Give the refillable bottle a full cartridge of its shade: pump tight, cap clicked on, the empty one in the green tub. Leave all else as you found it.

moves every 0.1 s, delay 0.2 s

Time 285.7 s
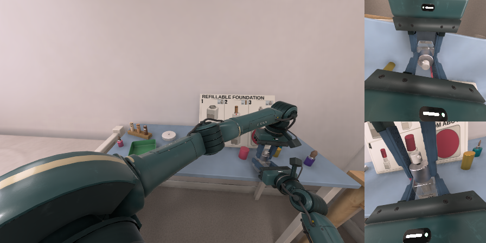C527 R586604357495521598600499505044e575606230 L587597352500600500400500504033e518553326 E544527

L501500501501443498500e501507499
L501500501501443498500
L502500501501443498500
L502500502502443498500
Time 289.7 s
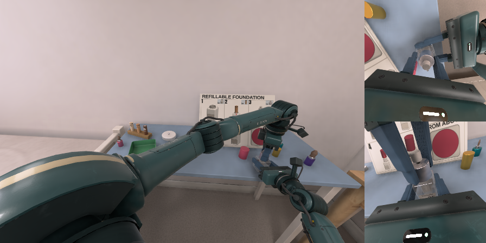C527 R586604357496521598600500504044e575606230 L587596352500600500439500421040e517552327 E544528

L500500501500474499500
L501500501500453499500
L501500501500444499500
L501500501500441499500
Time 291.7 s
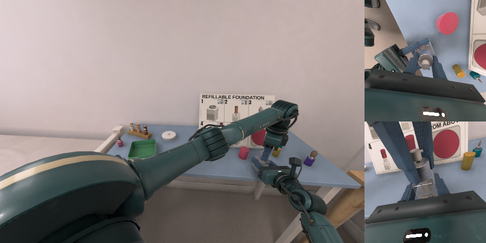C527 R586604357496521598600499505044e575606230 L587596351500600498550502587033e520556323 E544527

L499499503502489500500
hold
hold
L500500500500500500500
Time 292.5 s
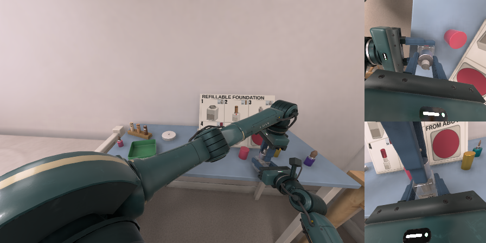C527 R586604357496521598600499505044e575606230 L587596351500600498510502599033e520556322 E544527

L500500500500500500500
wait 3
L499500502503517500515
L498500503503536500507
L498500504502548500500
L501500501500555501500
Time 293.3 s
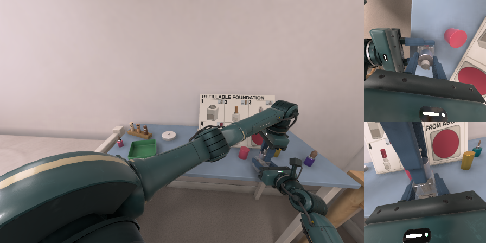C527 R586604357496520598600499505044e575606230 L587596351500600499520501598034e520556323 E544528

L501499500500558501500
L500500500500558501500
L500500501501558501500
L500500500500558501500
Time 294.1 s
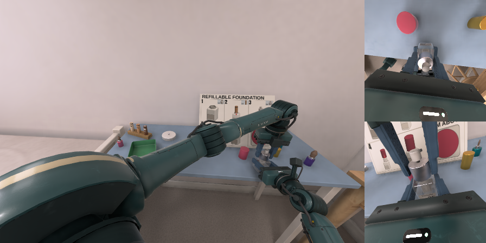C527 R586604357496521598600500504044e575606230 L587596352500600500596500473040e518554325 E544527

L500500500500559501500
L500499501500559501500
L500500500500558501500
L499501500500558501500
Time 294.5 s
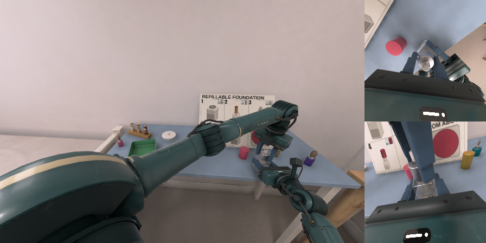C527 R586604357496521598600500504044e575606230 L587596352500600500541500409040e518553325 E544527

L499500501500558501500
L500500501500557501500
L501500500500552501500
L500500499500541501483
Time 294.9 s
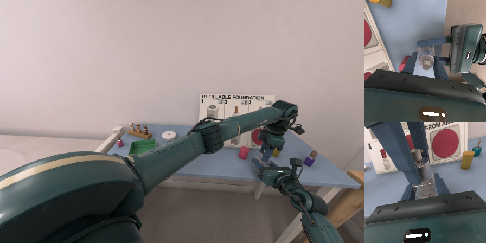C527 R586604357496521598600500504044e575606230 L587596352500600500457500410041e517552326 E544527

L500500499500508500500
L500500500500473499500e501505499
L501500501500453499500
L501500501500445499500
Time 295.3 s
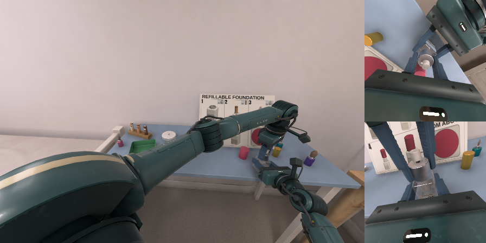C527 R586604357496521598600500504044e575606230 L587596352500600500418500443035e517551327 E544528

L501500501500441498500
L501500501500440498500
L501500502501440498500
L502500503501440498500
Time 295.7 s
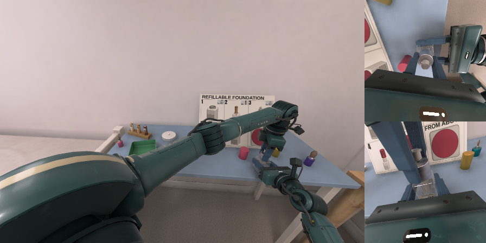C527 R586605357496521598600500504044e575606230 L587596352499600499480499402034e518552325 E544527

L502500503502441498500
L501500504502440498500
L501499504502440498500
L501499504502440498500e500506500
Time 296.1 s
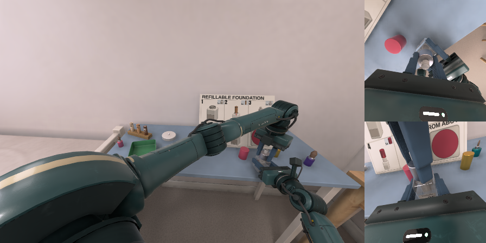C527 R586605357496521598600499504044e575606230 L587596351498600498562500422034e519553325 E544527

L501499504503440498500e501507500
L500499504503441499500e499505500
L500499505502441499500e500503499
L500499504502440499500
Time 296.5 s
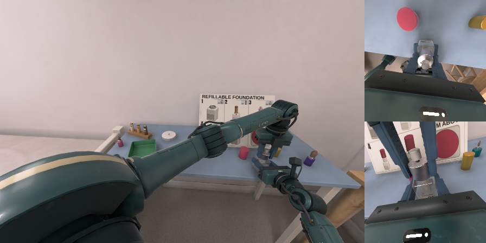C527 R586604357496521598600499504044e575606230 L587596351499600498600501498034e519554324 E544528

L500499504502440499500
L499499504502442499500
L499499504502446500500
L499499504502454500500
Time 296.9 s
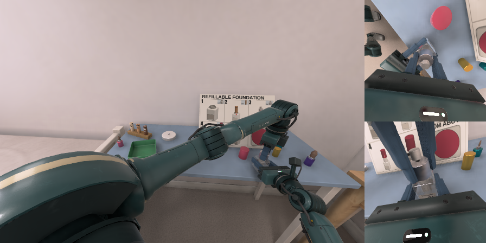C527 R586604357496521598600499505044e575606230 L587596351500600498567502574034e520555323 E544528

L499498503502472500500
R502501498 L499497503
L499496503
L499495503
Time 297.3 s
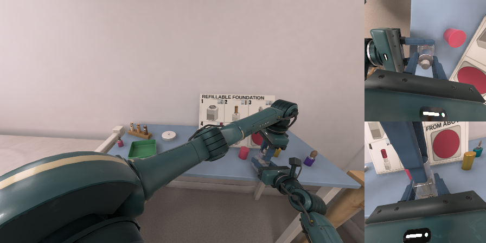C527 R586604357495520598600499505044e575606230 L587596352500600498511502599034e520556323 E544527

L499494503
L499494502
L499494502
hold
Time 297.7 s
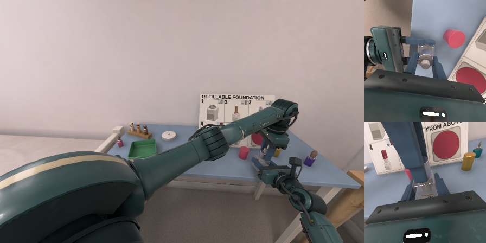C527 R586603357495520598600499505044e575606230 L587595352500600498510502600034e520555323 E544527

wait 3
L499497503
L499498503
L499499502
L499500502
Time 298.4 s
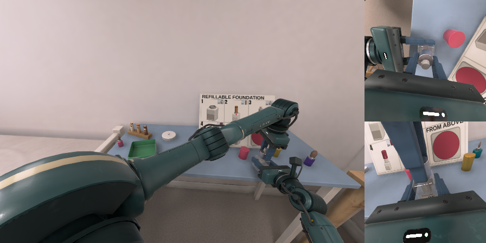C527 R586603357495520598600499505044e575606230 L587595352500600498510502600034e520555323 E544527

L498500502
L498501503502502500514
L499500503502516501507
L500500501501533501500
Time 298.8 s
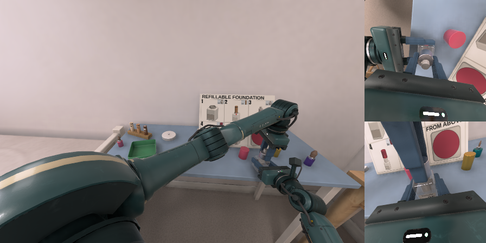C527 R586604357495520598600499505044e575606230 L587596352500600499510501599035e520556323 E544527

L500500500501546501500
L500500500501553501500
L500500500500556501500
L500500500500556501500
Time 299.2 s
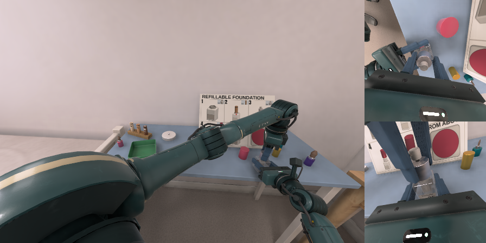C527 R586604357496521598600500505044e575606230 L587596352500600500559500581041e519555324 E544527

L500500500500556501500e499500500
L500500500500556501500
L500501500500556501500
L500500501500556501500
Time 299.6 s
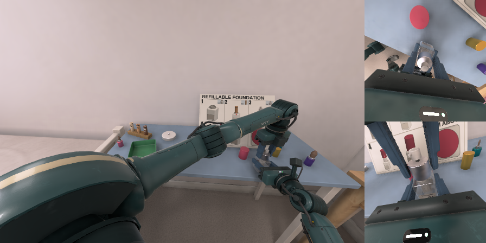C527 R586604357496521598600500504044e575606230 L587595352500600500599500510041e519554324 E544528

L500500500500556501500
L500500500500556500500
L500500500500556500500
L500500500500555501500
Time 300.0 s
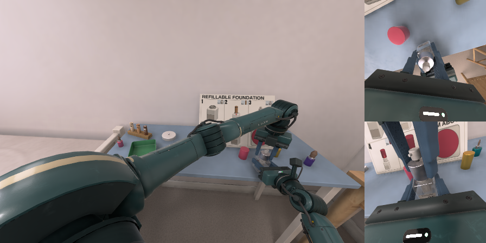C527 R586604357496521598600500504044e575606230 L587596352500600500574500433041e519553325 E544527

L500500500500550501500
L500500500500539501483
L500500501500508500500
L499500503501474500500e500503499
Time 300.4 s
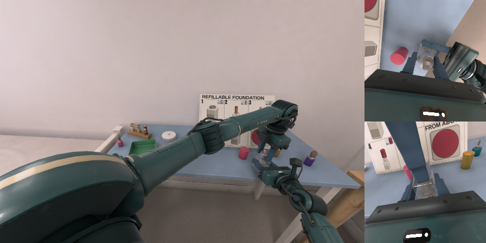C527 R586604357496521598600500504044e575606230 L587596352500600499500499400036e518552326 E544528

L499500503501454499500
L499500502500446499500
L500500502500443499500
L500500502501442499500
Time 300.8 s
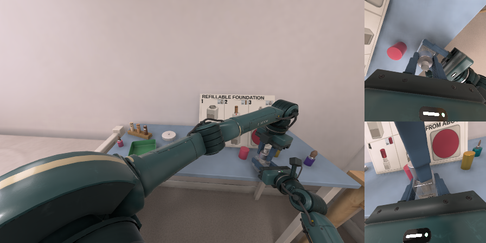C527 R586604357496521598600499505044e575606230 L587595352500600500543500410034e518553326 E544528

L500500502501442499500
L500500502501442499500e501504498
L500500502501442499500
L500500502500443499500
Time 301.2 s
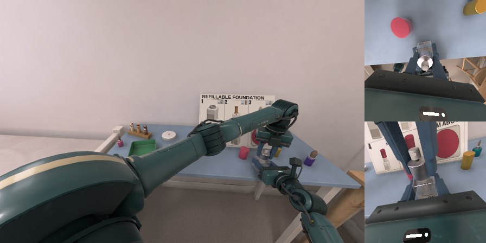C527 R586604357496521598600500504044e575606230 L587595352500600499596500471034e519553325 E544527

L500499502500443499500
L500499502501443499500
L500500502501442499500
L500500502501443499500e502505497
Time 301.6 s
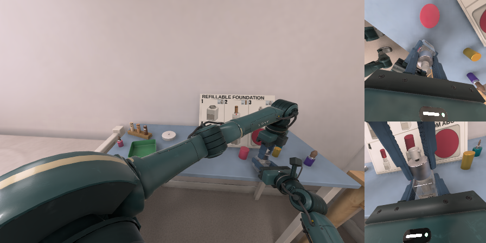C527 R586604357496521598600500505044e575606230 L587595352500600499585501552034e519554324 E544528

L500500502501449499500
L500499502501456499500
L500499502500473499500
L500498502
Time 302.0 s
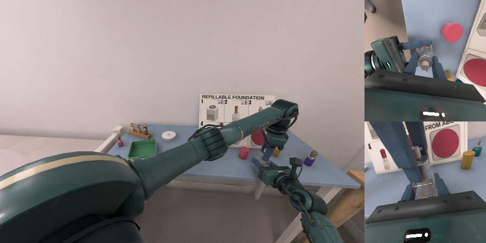C527 R586604357496521598600500505044e575606230 L587595352500600500525500597034e520556323 E544527

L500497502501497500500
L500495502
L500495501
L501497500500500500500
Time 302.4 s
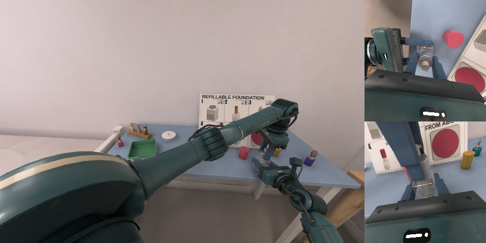C527 R586604357496521598600500504044e575606230 L587594352500600500509500600034e520556323 E544528

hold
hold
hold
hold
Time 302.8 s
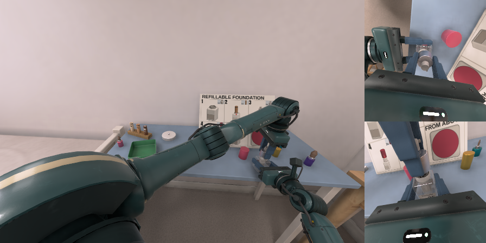C527 R586604357496521598600500504044e575606230 L587593352500600500509500600035e520555323 E544527

hold
L500493500500506500500
L499485500500515500500
L496478501500527501500
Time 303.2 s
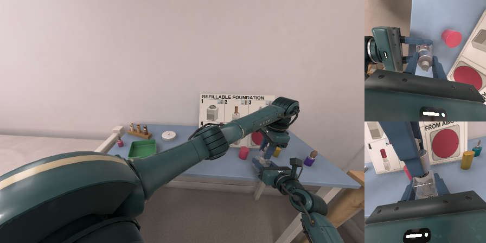C527 R586604357496521598600500504044e575606230 L587593352500600500510500600034e520555323 E544527

L491476502500538501500
L482485504500547501500
L473499506500552501500e470511527
L466510508500555502500e459508533
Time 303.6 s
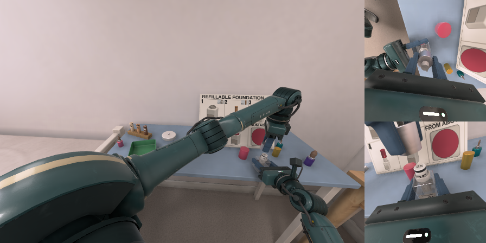C527 R586604357496521598600500505044e575606230 L584584353500600500553500585034e519551325 E544528

L464514508499555502500e454497533
L464518507499556502500e454497528
L467520507499556501500
L476525505499555501500
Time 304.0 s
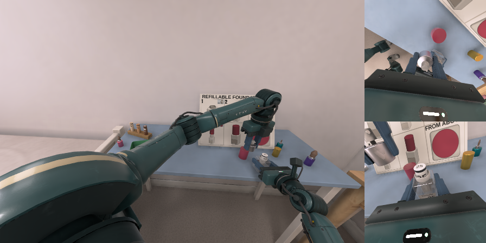C527 R586604357496521598600500505044e575606230 L570587356500600501598500519034e503553338 E544528

L486529503499555501500
L494533501499555501500
L498535501500552500500
L499532500500542500500
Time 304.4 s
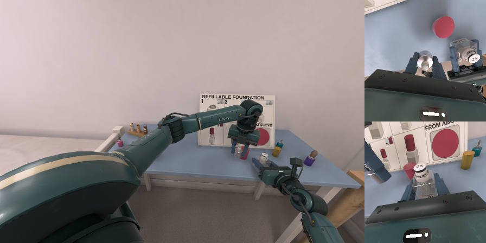C527 R586604357496521598600500505044e575606230 L561598358500600500581500441034e490556344 E544527

L500525500500530500500
L500516501500516500500
L500508500500506500518
hold
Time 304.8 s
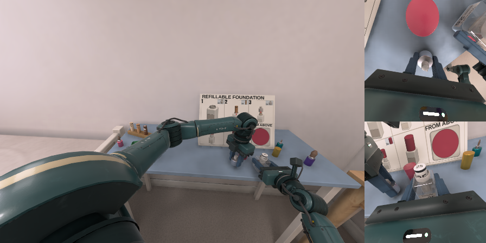C527 R586604357496521598600500504044e575606230 L561611358500600500537500407034e488561344 E544527

hold
L501500500
hold
hold
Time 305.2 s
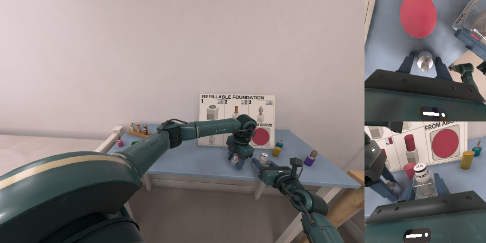C527 R586604357496521598600500504044e575606230 L561612358500600500535500406052e488562344 E544527

hold
L500493500500500499500
L500485500501500498500
L500473501501500497500
L502464501501500496494
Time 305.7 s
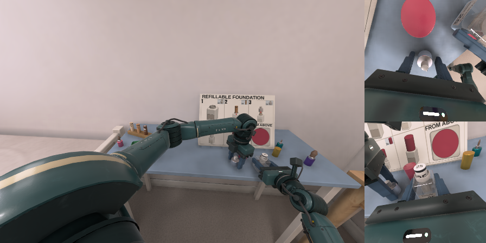C527 R586604357496521598600500504044e575606230 L561610358501600500535500406052e488561344 E544528

L506460500502500494500
L512464498504500490500
L521472496505500485500
L529481494507500481500
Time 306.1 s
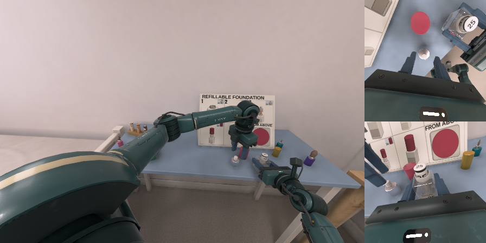C527 R586604357496521598600500504044e575606230 L563595358509600503535500406046e486556345 E544528

L535487492508500478500
L537489491508500476500
L536490492508500476500
L532494493508500477500
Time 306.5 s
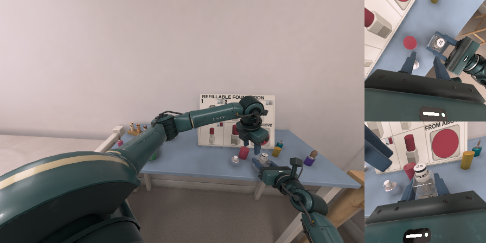C527 R586604357496521598600500504044e575606230 L576587356537592514535500406046e484556346 E544528

L523504495506500482500
L513514497504500487500
L506519498503501491500
L502518499502501495500
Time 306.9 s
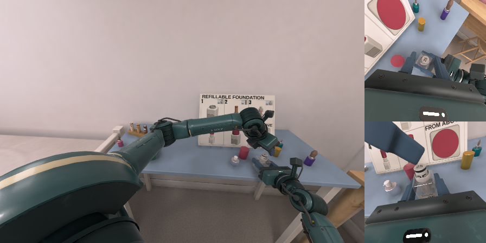C527 R586604357496521598600500504044e575606230 L588586353562575524536500407046e482562346 E544527

L501513500
L500507500
L500503500
hold
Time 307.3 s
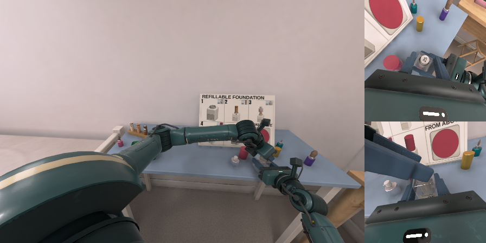C527 R586604357496521598600500504044e575606230 L589593353567570525535500406046e479567345 E544527

hold
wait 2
L501500500500500500490
L502501500500500499464
hold
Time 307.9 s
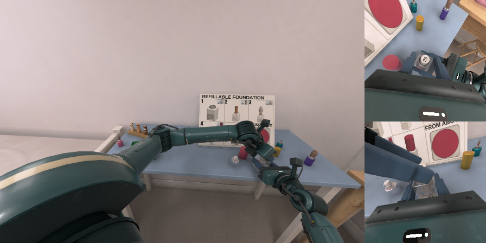C527 R586604357496521598600500504044e575606230 L589593353567570525535500406045e479568345 E544527

hold
hold
hold
hold
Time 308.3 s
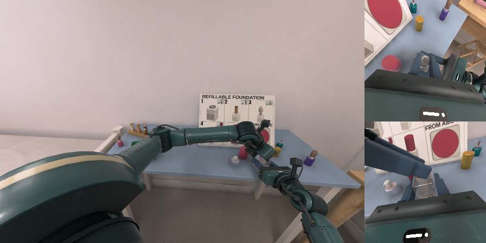C527 R586604357496521598600500504044e575606230 L589593353567570525535500406020e479568345 E544527

L500500500
L500498500
L500494500
L500484501
L500473501
L499463501
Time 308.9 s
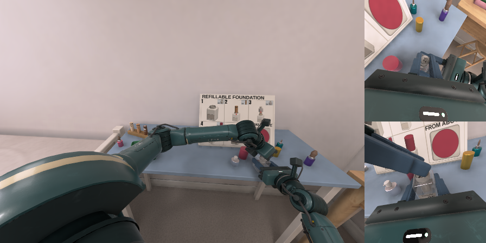C527 R586604357496521598600500504044e575606230 L589592353567570525535500406020e479567345 E544527

L497458501500499501500
L487464503500498501500
L475475505500497501500
L462488508500496500500
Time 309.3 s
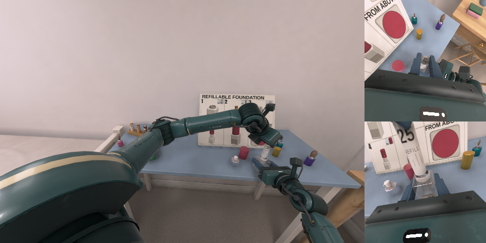C527 R586604357496521598600500505044e575606230 L588575353567570525536500407020e481561346 E544528

L454497509500495500500
L449502510499495500500
L447503511499495500500
L447503511499495501500
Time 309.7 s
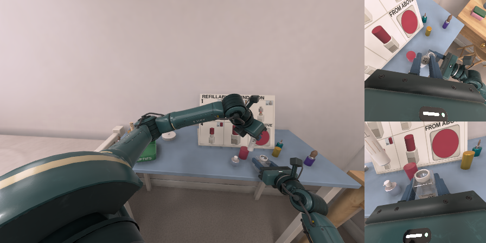C527 R586604357496521598600500505044e575606230 L571571357565570530542500409020e468558349 E544528

L448503510500495501500
L447503510500495500500
L447504511499495500500
L447503511499494500500
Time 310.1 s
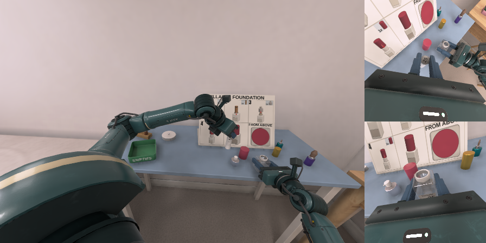C527 R586604357496521598600500505044e575606230 L548571361563570535548500413020e446557347 E544527

L448503510500494500500
L447503510500495501500
L447503511499495501500
L447502511499495500500
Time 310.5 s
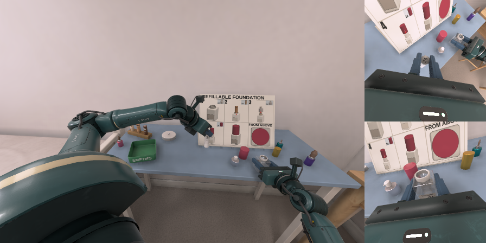C527 R586604357496521598600500505044e575606230 L522573366559570541556500417020e416549335 E544527

L447503511500495500500
L447502511500494500500e467475456
L447503511499494500500
L447502510500495500500
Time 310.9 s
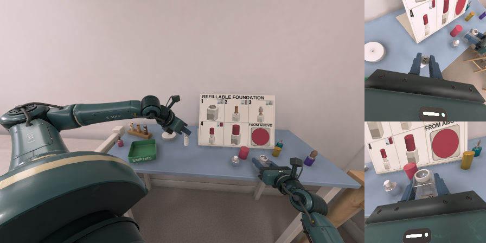C527 R586604357496521598600500505044e575606230 L501574370556570544562500421020e402538321 E544528

L447503511500495500500
L447502511500494500500
L447502511500494501500e488497466
L447502511500494501500e490503470
